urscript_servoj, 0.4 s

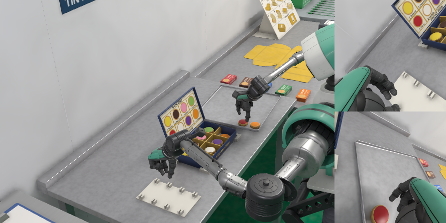R joints 103 59 -110 126 -132 87 -71, 463 -225 48, 1 0 -100, 80 -60 0, 34, tips 15 13 124, 15 80 125, 6 44 74, -10 40 66, -21 39 60. L joints 38 87 -28 111 88 -57 2, 485 359 130, 0 -1 -100, -93 36 -1, 14, tips 15 -32 124, 23 -62 126, 7 -61 125, -10 -40 66, -21 -39 59. Torso joints 254. Base. Camera -230 1365 1089, 49 -71 -50, -84 -53 -7
servoj([1.7899, 1.0224, -1.9120, 2.1929, -2.3040, 1.5252, -1.2345]) # right
rq_move(164) # right
set_thumb([0.015, 0.013, 0.124]) # right
set_index([0.015, 0.080, 0.125]) # right
set_middle([0.006, 0.044, 0.074]) # right
set_ring([-0.010, 0.040, 0.066]) # right
set_little([-0.021, 0.039, 0.060]) # right
servoj([0.6593, 1.5210, -0.4881, 1.9455, 1.5349, -0.9891, 0.0394]) # left
rq_move(217) # left
set_thumb([0.015, -0.032, 0.124]) # left
set_index([0.023, -0.062, 0.126]) # left
set_middle([0.007, -0.061, 0.125]) # left
set_ring([-0.010, -0.040, 0.066]) # left
set_little([-0.021, -0.039, 0.059]) # left
set_torso([0.254])
set_base([0.000, 0.000, 0.0000])

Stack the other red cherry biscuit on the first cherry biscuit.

servoj([1.7733, 1.0199, -1.9216, 2.1871, -2.3259, 1.5159, -1.2240]) # right
rq_move(165) # right
set_middle([0.006, 0.043, 0.073]) # right
set_little([-0.021, 0.039, 0.059]) # right
servoj([0.6601, 1.5192, -0.4880, 1.9450, 1.5331, -0.9910, 0.0397]) # left
rq_move(218) # left
set_index([0.023, -0.061, 0.126]) # left
set_middle([0.007, -0.062, 0.125]) # left
set_base([0.000, 0.000, -0.0001])
